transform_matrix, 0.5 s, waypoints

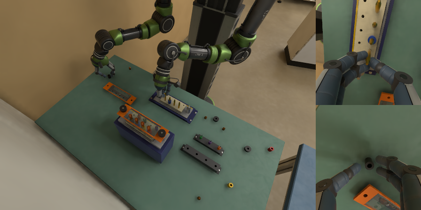R 442 -384 29, -8 6 -100, -76 65 10, 26, tips 0 -22 145, 12 21 147, -12 21 147. L 413 -1 89, -8 6 -99, 99 7 -8, 0, tips 0 8 146, 12 -9 147, -12 -4 145. Base. Camera 825 255 763, -43 -31 -85, -56 83 -2
right matrix: -0.648 -0.758 -0.078 0.442 -0.762 0.645 0.061 -0.384 0.004 0.099 -0.995 0.029; gripper: 0.026; thumb: 0.000 -0.022 0.145; index: 0.012 0.021 0.147; middle: -0.012 0.021 0.147
left matrix: -0.063 0.995 -0.083 0.413 0.996 0.068 0.057 -0.001 0.063 -0.079 -0.995 0.089; gripper: 0.000; thumb: 0.000 0.008 0.146; index: 0.012 -0.009 0.147; middle: -0.012 -0.004 0.145
base: 0.000 0.000 0.000

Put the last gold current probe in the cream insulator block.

right matrix: -0.649 -0.757 -0.078 0.442 -0.761 0.646 0.062 -0.384 0.003 0.099 -0.995 0.021; index: 0.012 0.022 0.147
left matrix: -0.062 0.995 -0.082 0.413 0.996 0.067 0.057 0.000 0.062 -0.078 -0.995 0.083; thumb: 0.000 0.003 0.144; index: 0.012 -0.002 0.144
